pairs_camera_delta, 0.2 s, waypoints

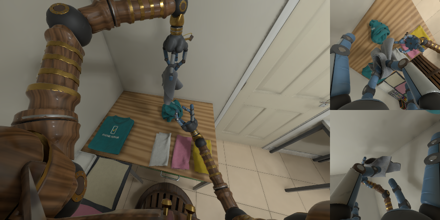R 117 -2 825, -51 -86 9, -81 44 -38, 38, tips 0 -29 179, 144 0 159, 0 29 179, -146 0 158. L 55 -262 681, -1 65 76, 98 15 -12, 2, tips 0 12 178, 115 0 177, 9 -9 179, -116 0 177. Base. Head 11 49. Camera 1673, 0 -65 -76

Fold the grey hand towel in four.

R: position x=-10 y=+13 z=-5 rotation rx=-0.3 ry=+8.1 rz=+9.3 grip=-1 thumb thumb_x=+0 thumb_y=+0 thumb_z=+0 index index_x=+2 index_y=+0 index_z=-2 middle middle_x=+0 middle_y=+0 middle_z=+0 ring ring_x=+0 ring_y=+0 ring_z=+0 | L: position x=+0 y=+0 z=-1 rotation rx=-0.1 ry=-3.1 rz=-3.6 grip=-2 thumb thumb_x=+0 thumb_y=-13 thumb_z=-8 index index_x=+0 index_y=+0 index_z=+0 middle middle_x=-9 middle_y=+23 middle_z=-15 ring ring_x=+0 ring_y=+0 ring_z=+0 | base forward=+1 left=+0 turn_left=+0.0
